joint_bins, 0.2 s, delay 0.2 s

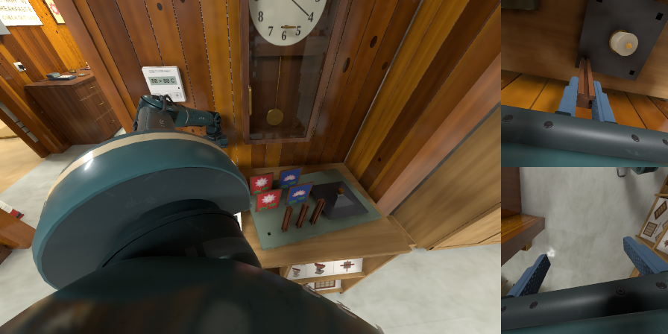R joints 94 5 76 113 81 101 61, 229 -542 1137, 0 0 -100, 0 100 0, 110. L joints 46 87 -79 53 -70 63 -156, 275 724 895, 0 0 -100, -89 45 0, 20. Torso joints 481. Base. Head 59 41. Camera 73 72 1416, 39 64 -66, 86 -52 0

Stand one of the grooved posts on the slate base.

128 128 128 128 128 128 128 255 128 128 128 128 128 127 126 94 128 128 128 128 128 128
